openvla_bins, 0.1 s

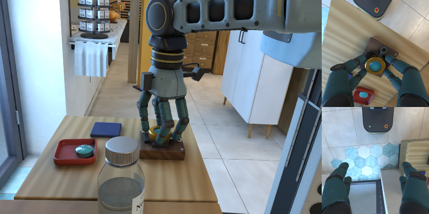R 28 -205 797, -8 92 39, -1 39 -92, 112, tips 19 -66 131, 19 66 131, -19 66 131, -19 -66 131. L -1 46 546, -8 92 38, 52 37 -77, 41, tips 19 29 131, 19 -28 131, -19 -28 131, -19 28 131. Base. Camera 299, 8 -92 -38

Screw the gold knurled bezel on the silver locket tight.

128 128 128 128 128 128 255 128 128 128 128 128 128 128 128 128 128 128 128 128 128 128 128 128 128 90 128 126 128 128 130 128 128 131 128 128 126 128 128 128 128
